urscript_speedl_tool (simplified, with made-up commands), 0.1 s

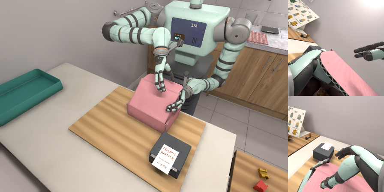R 107 384 504, 45 84 -31, -57 0 -82, 76, tips 13 -5 104, 18 83 105, 3 84 105. L 101 455 481, -98 -2 -18, -18 2 98, 81, tips 13 11 103, 18 -89 104, 4 -89 106. Base. Camera 600, 1 67 74, 100 -2 0

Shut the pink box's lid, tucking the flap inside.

right: speedl(in_tool([-0.026, -0.020, 0.017, -0.10, -0.02, -0.02]), a=5)
right: rq_move(15)
right: set_thumb([0.000, 0.000, 0.000])
right: set_index([0.000, 0.000, 0.000])
right: set_middle([0.000, 0.000, 0.000])
left: speedl(in_tool([0.000, 0.000, 0.000, 0.00, 0.00, 0.00]), a=5)
left: rq_move(0)
left: set_thumb([0.000, 0.000, 0.000])
left: set_index([0.000, 0.000, 0.000])
left: set_middle([0.000, 0.000, 0.000])
set_base([0.000, 0.000, 0.00])
